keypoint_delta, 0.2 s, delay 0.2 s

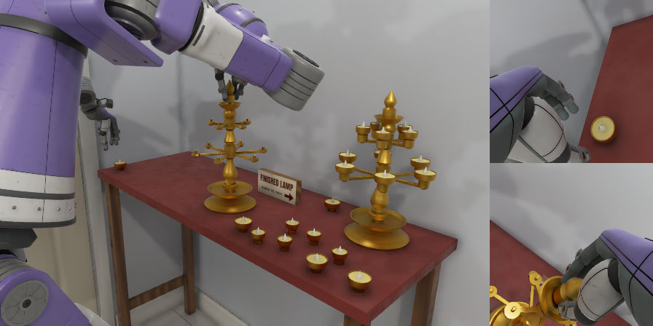R -37 129 1043, 0 100 1, 67 -1 75, 18, tips 13 29 124, 23 62 125, 7 61 125, -10 43 56. L -457 332 1334, 1 100 4, -13 4 -99, 46, tips 15 -16 125, 24 -78 125, 6 -77 125, -10 -40 66. Base. Camera 431, 0 29 96, 100 -1 0

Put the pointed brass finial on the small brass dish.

R499500501495500493505500505t500497500i500503500m500504500r500500500 L500500500t500500500i500500500m500500500r500500499 B500500500
